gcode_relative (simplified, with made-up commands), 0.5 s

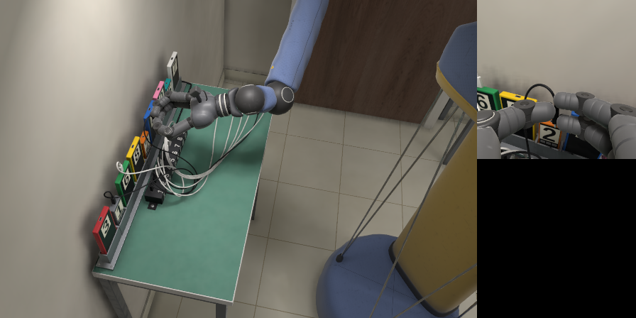R 729 -497 991, 88 -38 -29, -38 -92 4, 0, tips 0 -13 159, 15 6 160, -15 11 160. Base. Camera 896 324 1889, -28 -54 -79, -91 41 4

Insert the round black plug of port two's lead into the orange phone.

G91 G1 X32.8 Y-17.5 Z-22.1 A5.1 B-3.0 C-12.3 S0.0
